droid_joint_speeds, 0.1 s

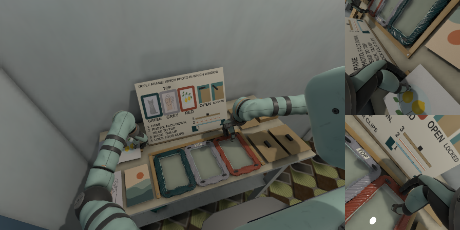R joints 67 52 -69 109 87 -94 101, 454 -139 38, -37 1 -93, 93 -1 -37, 35, tips 12 16 104, 17 63 105, 3 63 105. L joints 49 42 -30 75 96 -105 -32, 551 285 18, 9 43 -90, -6 90 42, 13, tips 12 -27 106, 18 -53 106, 3 -54 106. Torso joints 250. Base. Camera 82 198 659, 69 -14 -71, -27 -96 -7

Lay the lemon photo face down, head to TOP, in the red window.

[0.00, 0.00, 0.00, 0.00, 0.00, 0.00, 0.00, 0.57, 0.000, 0.000, 0.000, 0.000, 0.000, 0.000, 0.000, 0.000, 0.000, 0.05, -0.01, -0.08, 0.01, -0.09, -0.04, 0.09, 1.00, 0.000, 0.000, 0.000, 0.000, 0.000, 0.000, 0.000, 0.000, 0.000, 0.000, 0.000, 0.000, 0.00]
